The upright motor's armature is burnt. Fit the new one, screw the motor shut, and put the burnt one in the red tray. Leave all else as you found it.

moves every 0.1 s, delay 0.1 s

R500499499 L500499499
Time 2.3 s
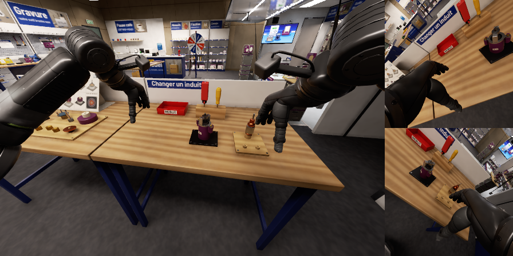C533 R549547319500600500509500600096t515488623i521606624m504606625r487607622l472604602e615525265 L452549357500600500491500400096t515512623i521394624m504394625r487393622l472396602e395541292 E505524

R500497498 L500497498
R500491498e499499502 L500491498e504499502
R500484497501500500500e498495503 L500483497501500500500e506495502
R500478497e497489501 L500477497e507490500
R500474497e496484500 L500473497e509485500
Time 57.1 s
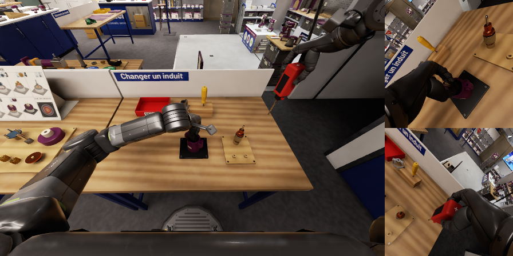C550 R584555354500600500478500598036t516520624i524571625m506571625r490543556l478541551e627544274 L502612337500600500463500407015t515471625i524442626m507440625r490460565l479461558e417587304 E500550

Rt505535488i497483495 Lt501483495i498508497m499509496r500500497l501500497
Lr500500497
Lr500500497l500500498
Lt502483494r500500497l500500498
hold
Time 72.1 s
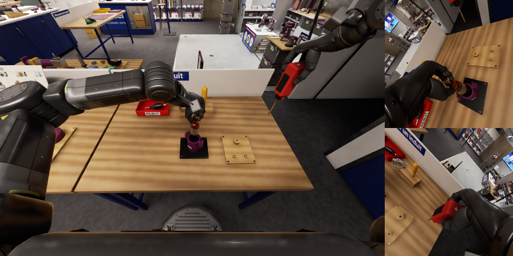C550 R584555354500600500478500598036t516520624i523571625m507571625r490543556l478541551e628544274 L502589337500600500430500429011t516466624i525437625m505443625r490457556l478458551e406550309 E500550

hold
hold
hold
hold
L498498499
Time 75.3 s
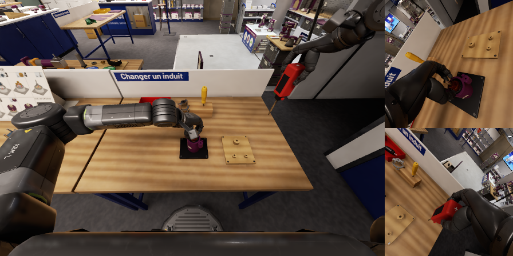C550 R584555354500600500478500598036t516520624i524571625m506571625r490543556l478541551e628544274 L501612337501600502430502429036t514479624i523426626m506429625r490460559l478460553e404563307 E500550

Lr500500502l501501503
Lr500500502
Lr500500502l500501503
Lr500500502
Lr500500502
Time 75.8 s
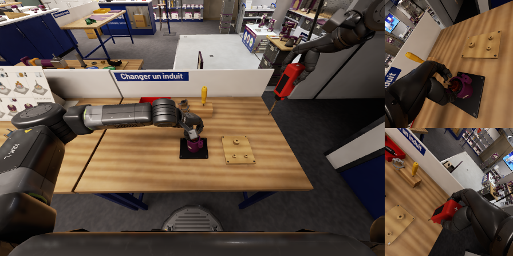C550 R584555354500600500478500598036t516520624i524571625m506571625r490543556l478541551e628544274 L501612337501600502430502429042t515482624i523425626m506425626r490460564l479461558e404563307 E500550

Ll500499501
hold
hold
hold
L499490499
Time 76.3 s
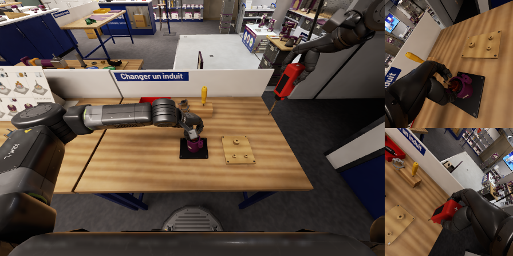C550 R584555354500600500478500598036t516520624i524571625m506571625r490543556l478541551e628544274 L501612337501600502430502429042t515482624i524425626m506425626r490460566l478461560e404563307 E500550

L499479499
L499466499
L498461502t500503500i500498500m500497500e500475503
L495466515t500508500i500492500m500492500
L492477531t500513500i500487500m500487500
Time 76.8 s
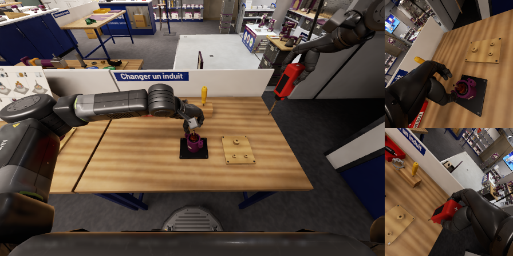C550 R584555354500600500478500598036t516520624i524571625m506571625r490543556l478541551e628544274 L501600338501600502430502429045t515483624i524423626m506423626r490460566l478461560e404557308 E500550

L489490543t500517500i500483499m500484499
L487499549t500518500i500485500m500483500
L486502551500500500500t500518499i500487500m500483500
L486502551i500491500m500488500
L486501551500500500500i500493499
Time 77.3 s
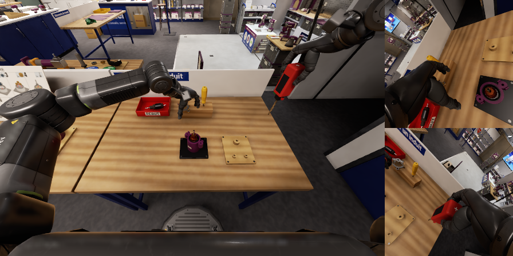C550 R584555354501600500478500598036t516520624i524571625m506571625r490543556l478541551e628544274 L496596358501600501430501429091t515507624i524401626m506400626r490460566l478461560e406554309 E500550

L486502551e519501509
L486501551500500500500e523499510
Rt504535488 L486502551e527499511
L488507545500500500500
L489513537
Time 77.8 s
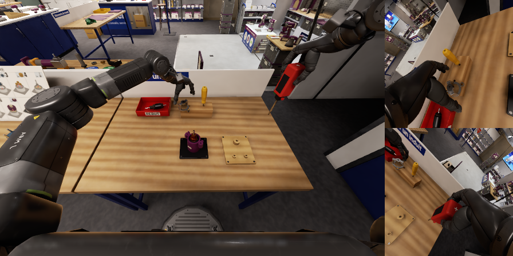C550 R584555354501600500478500598036t516520624i524571625m506571625r490543556l478541551e628544274 L489598387500600500429500429096t515512623i524395624m506394625r490460566l478461560e416554313 E500550

L493517521
L496517507
L499511499
hold
L499499498
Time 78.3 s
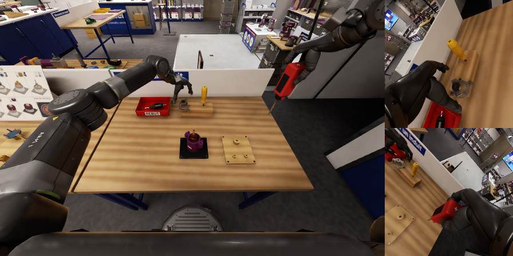C550 R584555354500600500478500598036t517520624i524571625m506571625r490543556l478541551e628544274 L487605395500600500429500429096t515512623i524394624m506394625r490460566l478461560e423558315 E500550

hold
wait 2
Li499500500m500501500
Li497500500m499519499
Li494500500m498545486
Li493500500m500555462
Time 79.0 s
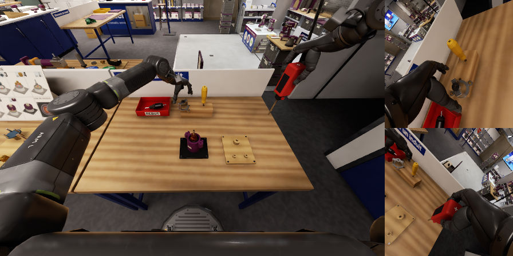C550 R584555354500600500478500598036t517520624i524571625m506571625r490543556l478541551e628544274 L487605395500600500429500429096t515512623i522394624m505406625r490460566l478461560e423558315 E500550

Lm501540457
Lm502517469
hold
Lm500502493
Lm500500495
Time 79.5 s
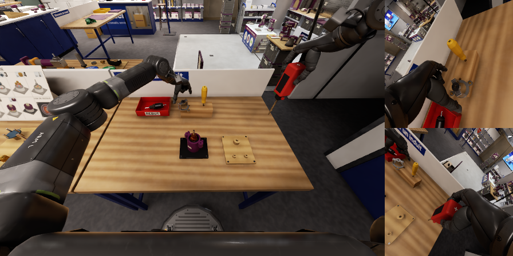C550 R584555354500600500478500598036t517520624i524571625m506571625r490543556l478541551e628544274 L487605395500600500429500429071t515512623i516395624m506456579r490460566l478461560e423558315 E500550

hold
hold
hold
Rt502535488
hold
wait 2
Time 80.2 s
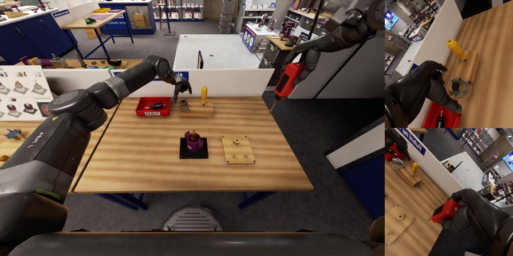C550 R584555354500600500478500598036t516520624i524571625m506571625r490543556l478541551e628544274 L487605395500600500429500429071t515512623i516394624m506456575r490460566l478461560e423558315 E500550

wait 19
L499506499t500490502i499511502
L500513500500499500500t500484502i499517502
L500519500t500485501i499516501
L499519500t500490500i500504500
L498518499t500499500i500502500
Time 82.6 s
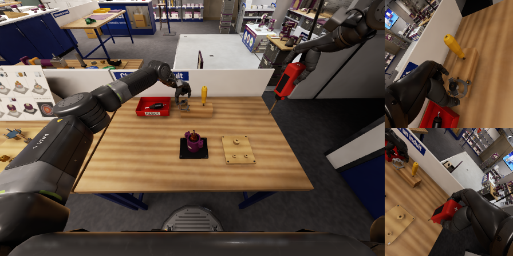C550 R584555354500600500478500598036t516520624i524571625m506571625r490543556l478541551e628544274 L487610395500600500430500429049t515498625i515410626m506456575r490460566l478461560e424561315 E500550

L499514498t500499500i500502500
L499507498t501493500i501509500m500500498r500500499l501500499
L499502498t500501500i500499500m500500499r500500501l501500500
Lt500494500i500507500m500500499r500500499l500500499
L499499499t500500499i500502500m500500501r500500501l500500501
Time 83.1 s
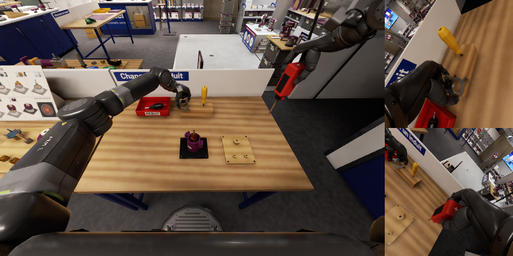C550 R584555354500600500478500598036t516520624i524571625m506571625r490543556l478541551e628544274 L487616395500600500430500429042t515493625i515415626m506456573r490460566l479461559e425564314 E500550

hold
Lt500498500i500505500
Lt500495500
Li500501500
Lt500495500i500504499r500500499l500500499
Lt500488499i501512498m500500497r500500497l500500497
Lt501481498i502520497
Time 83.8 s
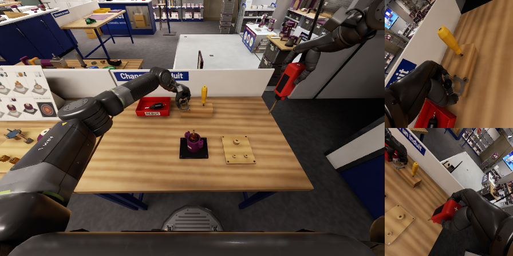C550 R584555354500600500478500598036t516520624i524571625m506571625r490543556l478541551e628544274 L487616395500600500430500429036t515489624i515420625m506456574r490460566l479461559e425564315 E500550

Lt501479498i502520497m500500497r500500497l501500497
Lt501478497i502521496m500500497r500500497l501499498
Li502521496m500500497r500500497l501499498
Lm500500497r500500497l500500498
Lm500500497r500500497l500500498
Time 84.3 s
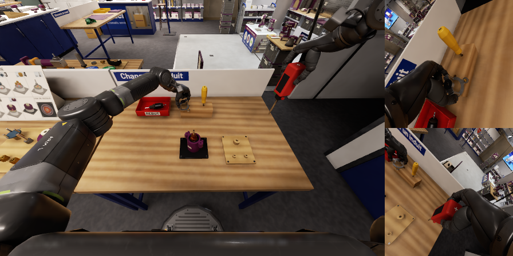C550 R584555354500600500478500598036t516520624i524571625m506571625r490543556l478541551e628544274 L487616395500600500430500429035t515489624i515421625m506456569r490460561l479460555e425564315 E500550

hold
L499494499m500500497r500499497l500499498
L499485499
L501477491m500500497l500499498
L504474476e481485497
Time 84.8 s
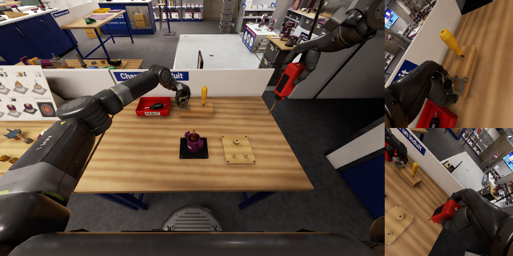C550 R584555354500600500478500598036t516520624i524571625m506571625r490543556l478541551e628544274 L487613395500600500430500429035t515488624i515421625m506456565r490459557l479459552e425563315 E500550

L507473462m500499498r499499499l500499499e473483494
L509472454
L511472452
L511471451r500498499
L512474450
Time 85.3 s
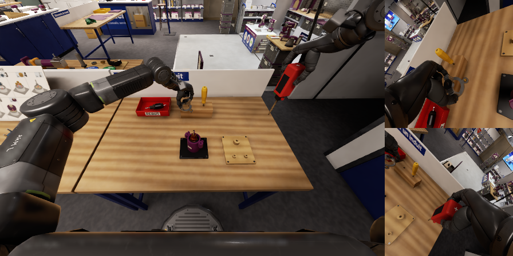C550 R584555354500600500478500598036t516520624i524571625m506571625r490543556l478541551e628544274 L492600376500600501430501428035t515488624i515421625m506455562r490458556l478458551e413556312 E500550

L512478449499499500500
L512484447499497500500e491487496
L512489446499496500500
L512494446499495500500
L512500449499495500500
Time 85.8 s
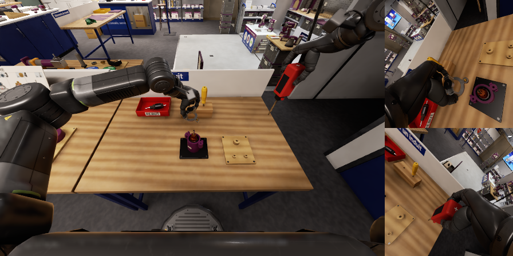C550 R584555354500600500478500598036t516520624i524571625m506571625r490543556l478541551e628544274 L498592350500600500433500426035t515488624i515421625m506455562r490457556l478458551e406550309 E500550

L509508461500496500500
L504519478
L500524492
L499523498499500500500e501511500
L499516499e500506500
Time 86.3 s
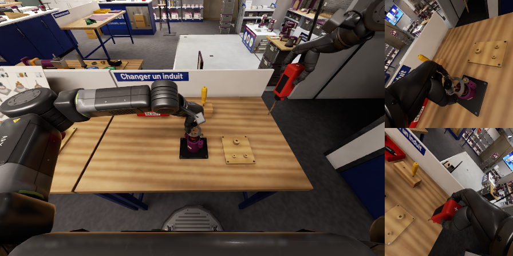C550 R584555354500600500478500598036t516520624i524571625m506571625r490543556l478541551e628544274 L502599337500600500437500422035t515488624i515421625m506455562r490457556l478458551e407554309 E500550

hold
L499501499
hold
hold
hold
L498502499
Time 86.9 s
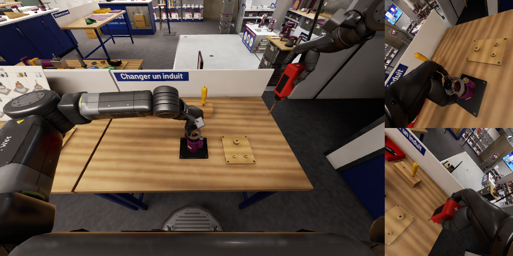C550 R584555354500600500478500598036t516520624i524571625m506571625r490543556l478541551e628544274 L502603337500600500437500423035t515488624i515421625m506455562r490457556l478458551e407555309 E500550

L498505498499499500500
L498508498
L499508499
L499509499
L499508499
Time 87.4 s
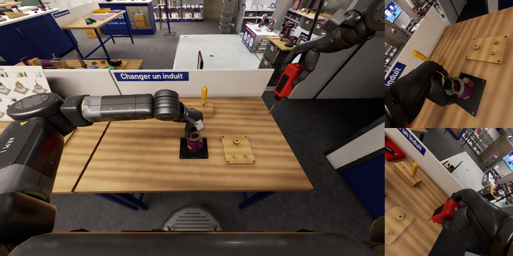C550 R584555354500600500478500598036t516520624i524571625m506571625r490543556l478541551e628544274 L501606337500600499437499422035t515488624i515421625m506455562r490457556l478458551e407557309 E500550

hold
hold
hold
L499500499
L499502499500501500500
L499503499
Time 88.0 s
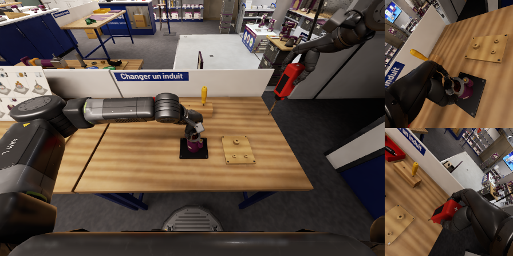C550 R584555354500600500478500598036t516520624i524571625m506571625r490543556l478541551e628544274 L502609337500600499437499422035t515488624i515421625m506455562r490457556l478458551e407559309 E500550

hold
L499499499
L499497499
hold
L499499499
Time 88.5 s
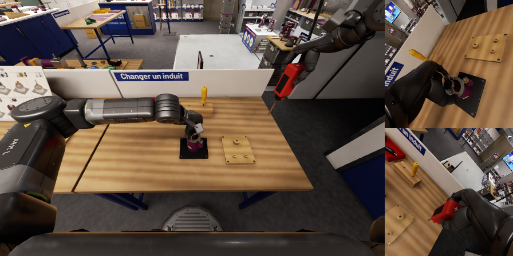C550 R584555354500600500478500598036t516520624i524571625m506571625r490543556l478541551e628544274 L502609337500600499437499423035t515488624i515421625m506455562r490457556l478458551e407559309 E500550

hold
L499501499
hold
Lt501484498i502516498
Lt500494500i500505500
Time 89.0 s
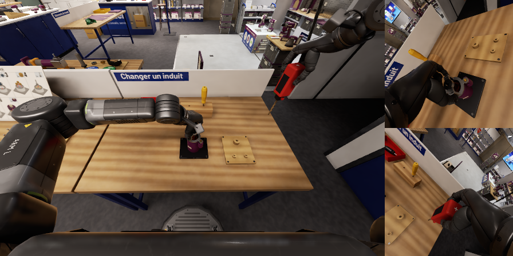C550 R584555354500600500478500598036t516520624i524571625m506571625r490543556l478541551e628544274 L502610337500600499437499423035t515488624i515421625m506455562r490457556l478458551e407559309 E500550

Lt500501500i500499500
Li500499500
Lt500502500i500499500
Lt500502500i500498500
Lt500505500i500493500m500501502r500501501l500501501
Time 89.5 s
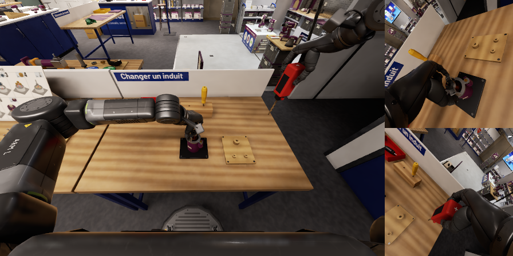C550 R584555354500600500478500598036t516520624i524571625m506571625r490543556l478541551e628544274 L502610337500600499437499423039t515491625i515419626m506455562r490457556l478458551e407559309 E500550

Lt500506500i500492500m500501506r500501502l500500503
Lt500504500m500501508r500502506l500501504
Lm500501507r500501504l501503504
Lm500500506r500502506l501502505
Lt500499500r500501505
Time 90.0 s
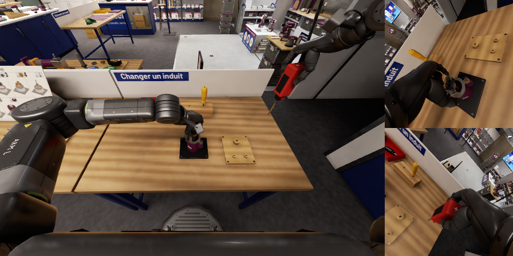C550 R584555354500600500478500598036t516520624i524571625m506571625r490543556l478541551e628544274 L502610337500600499437499423048t515496625i515411626m506457570r490459560l478460555e407559309 E500550

hold
Lr500500502l500500502
Lr500500501
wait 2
L499488498
L499476498
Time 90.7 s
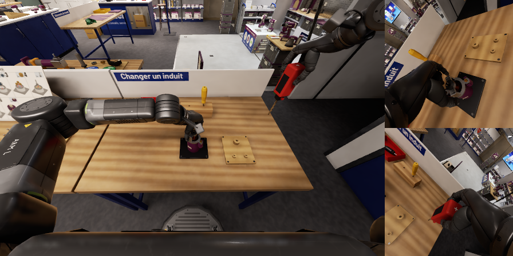C550 R584555354500600500478500598036t516520624i524571625m506571625r490543556l478541551e628544274 L502609337500600498437499423047t515496625i515411626m506456574r490460566l478461560e407559309 E500550

L499462500
L498456501501502498500e498476500
L497464504503507494500e487485494
R497497498 L495479507504511490500
R488498497500498500500 L493490510505514488500
